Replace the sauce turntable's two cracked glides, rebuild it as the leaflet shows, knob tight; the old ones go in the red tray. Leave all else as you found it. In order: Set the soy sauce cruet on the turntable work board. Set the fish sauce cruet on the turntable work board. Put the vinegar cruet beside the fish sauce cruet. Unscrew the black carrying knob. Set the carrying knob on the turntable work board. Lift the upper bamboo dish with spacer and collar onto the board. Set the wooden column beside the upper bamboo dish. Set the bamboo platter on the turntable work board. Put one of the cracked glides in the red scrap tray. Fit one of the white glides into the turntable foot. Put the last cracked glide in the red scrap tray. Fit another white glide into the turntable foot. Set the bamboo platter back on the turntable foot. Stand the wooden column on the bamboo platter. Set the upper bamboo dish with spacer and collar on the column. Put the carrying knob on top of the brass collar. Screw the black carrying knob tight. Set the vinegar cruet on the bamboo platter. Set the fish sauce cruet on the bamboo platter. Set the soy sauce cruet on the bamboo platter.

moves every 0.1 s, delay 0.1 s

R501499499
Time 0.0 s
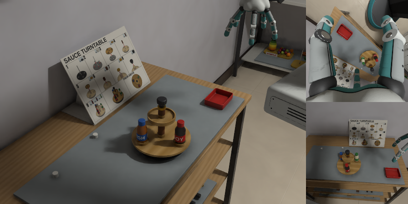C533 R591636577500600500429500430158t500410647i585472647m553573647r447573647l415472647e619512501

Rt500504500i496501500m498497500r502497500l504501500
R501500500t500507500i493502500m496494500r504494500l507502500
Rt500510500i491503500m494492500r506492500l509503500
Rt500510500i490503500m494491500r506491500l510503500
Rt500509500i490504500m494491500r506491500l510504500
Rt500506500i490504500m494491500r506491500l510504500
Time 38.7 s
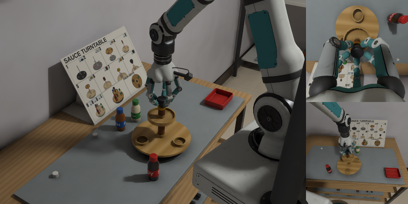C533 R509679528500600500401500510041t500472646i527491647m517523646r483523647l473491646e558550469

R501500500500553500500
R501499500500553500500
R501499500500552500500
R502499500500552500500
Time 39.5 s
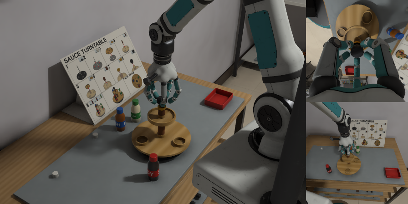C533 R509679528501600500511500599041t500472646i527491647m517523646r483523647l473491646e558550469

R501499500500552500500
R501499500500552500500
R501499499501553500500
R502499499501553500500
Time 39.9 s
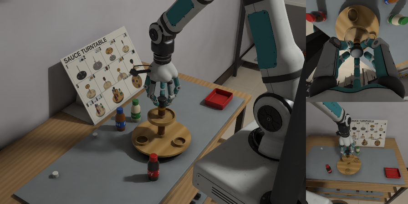C533 R508680528500600500578500563041t500472646i527491647m517523646r483523647l473491646e558550469

R502499500500551500500i499500500r501499500
R501499500500540500500t500504500i496501500m498497500r503496500l504501500
R501499500500527500500i495502500l504502500
R501499500500514500500t500504500r503496500
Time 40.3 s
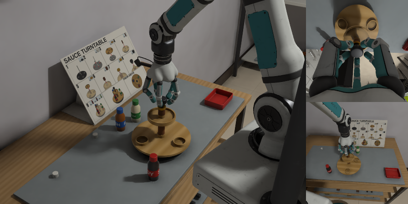C533 R508679528501600500600499501038t500473646i526491647m516522646r484522647l474491646e558550469

Rt500504500i495502500m498497500r503496500l504502500
Rt500501500i495502500m498497501r502498500l504501500
Rt500499500i499500500r500499500l500499500
R502500500500499501500t500504498i494502497m498496498r504494497l505501498
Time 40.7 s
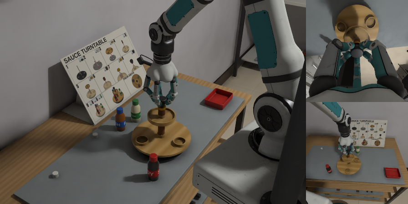C533 R509679528501600500600499493033t500475647i522493648m514520647r486520648l476493647e558550469

R501500500500482501500t500510496i488504493m494491494r508488493l512504494
R501500499500461500500t500514493i482506489m490486490r512484489l519506490
R501499499500450500500i482506490r513484489
R502499499500448500500
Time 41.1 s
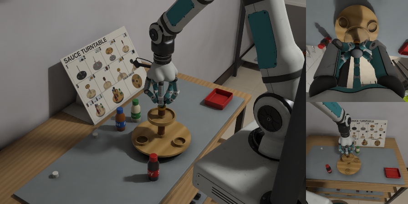C533 R508680528500600500592500540030t500477646i521493646m513519646r486518647l478493646e558550469

R502499500500447500500
R502499500500447500500
R502499500500447500500
R502499500500447500500
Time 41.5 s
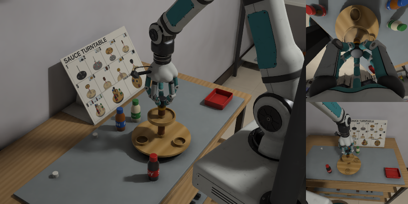C533 R508680528500600500536500593030t500477646i521493646m513518646r486518647l478493646e558550469

R502499500500447500500
R502499500500447500500
R502499500499447500500
R502499500499447500500
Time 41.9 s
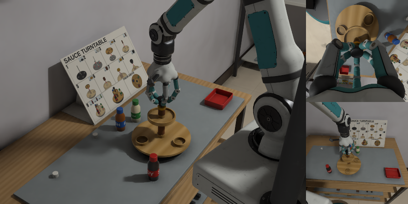C533 R508680528500600500458500591030t500477646i521493646m514518646r486518647l478493646e558550469

R502499500500448500500
R502499500500448500500
R502499500500447500500
R502499500500447500500
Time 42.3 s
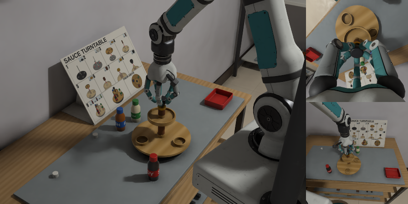C533 R508679528500600500406500534030t500477646i521493646m514518646r486518647l478493646e558550469

R502499500500447500500
R501499500500447500500
R501499501500447500500
R501499501500447500500i482504491m490488492r513485490l517506490
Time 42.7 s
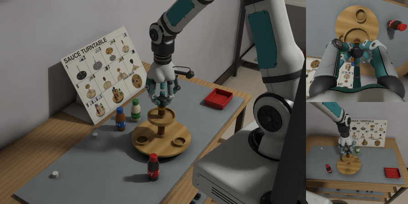C533 R509679528500600500410500457030t500477646i521493646m514518646r486518647l478493646e558550469

R501499500500447500500
R501499500500447500500
R501499500500447500500
R501499500500447500500t500511495i485504492m491490493r511487491l515505492
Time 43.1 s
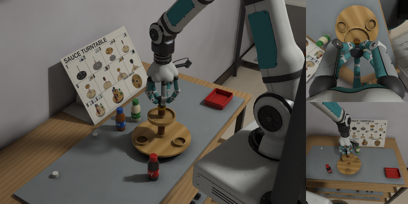C533 R509679528500600500468500405030t500477646i521493646m514519646r487519647l478493646e558550469

R501499500500448500500t500504498i493502497m496496498r505494497l506502497
R501499500500448500500t500499500i500499500m500499500r499500500l500499500
R501499500500460500500m501500500l499500500
R501499500500478500500t500499500i501500500m501500500r500501500
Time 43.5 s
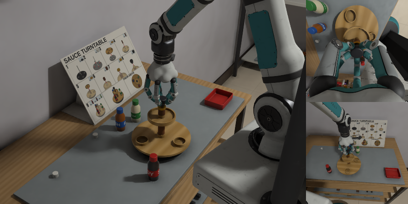C533 R509679528501600500538500408033t500476646i523493647m514520646r485520647l476492646e558550469

R501499500500506500500t500499500i501500500m500501500r500501500l499500500
R501499500500534500500t500498500i502499500m501502500r499502500l498500500
R502500499500549500500t500497499i503499499m501503499r498502499l497499499
R502500499501552500500t500498500i503499499l498499500
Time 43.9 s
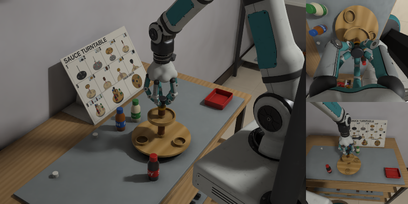C533 R509679528501600500502500400037t500474646i525492647m516522646r484521647l475493646e558550469

R501499500501552500500m501501500r499502500
R501499500500552501500i502499500
R502499500500552501500t500499500l499499500
R502499500500553500500m500501500
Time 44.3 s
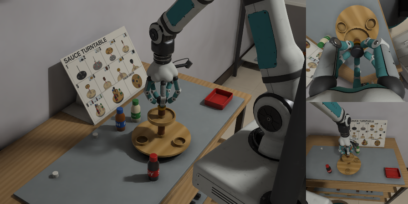C533 R509679528500600500431500428040t500472646i527491646m517523646r484523647l473492646e558550469

R501499499500553500500t500499500
R501499499500552500500
R501499500500552500500
R501500500500552500500
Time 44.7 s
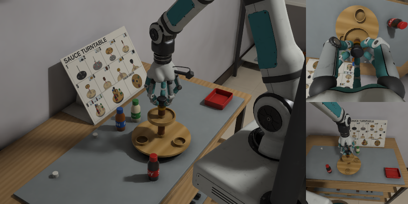C533 R509679528500600500400500499041t500472646i527491646m516524646r484523647l473491646e558550469

R501500500500552500500
R501499500500552500500
R501499500500552500500
R502499499500552500500
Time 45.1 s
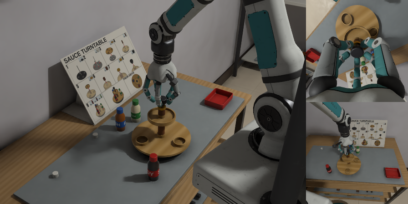C533 R508679528501600500428501570041t500472646i527491646m516524646r484523647l473491646e558550469

R502499500500552500500
R501499500501553500500
R501499500501553500500
R501499499500552501500
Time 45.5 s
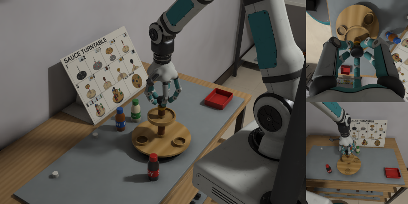C533 R508679528501600500499500600041t500472646i527491646m516524646r484523647l473491646e558550469

R502499500500552501500
R502499500500552500500
R501499500500552500500
R501500500500552500500
